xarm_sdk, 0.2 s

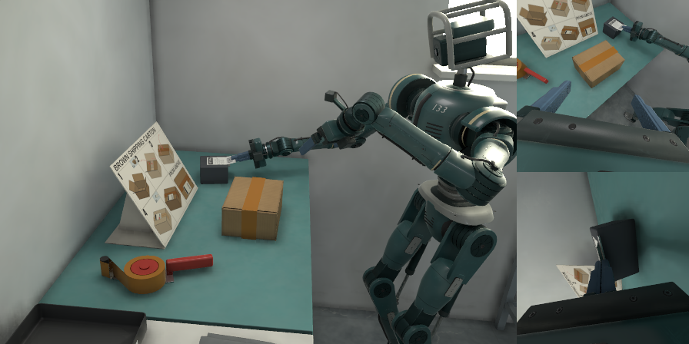R 669 -430 84, 96 -9 -25, -25 4 -97, 0. L 531 169 362, 28 -66 -70, -93 -38 -1, 110. Base. Camera 955 1294 816, -20 -89 -41, -98 20 3
right.set_servo_cartesian([668.6, -430.4, 83.7, -104.3, 0.7, -95.8])
right.set_gripper_position(0)
left.set_servo_cartesian([531.2, 168.8, 362.5, -179.2, -45.4, -68.3])
left.set_gripper_position(850)
base.move(0.0, 0.0, 0.0)

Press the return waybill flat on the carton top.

right.set_servo_cartesian([668.6, -430.5, 84.8, -104.5, 0.7, -95.7])
left.set_servo_cartesian([531.3, 168.6, 362.5, -179.2, -45.4, -68.3])
base.move(0.1, 0.2, 0.0)
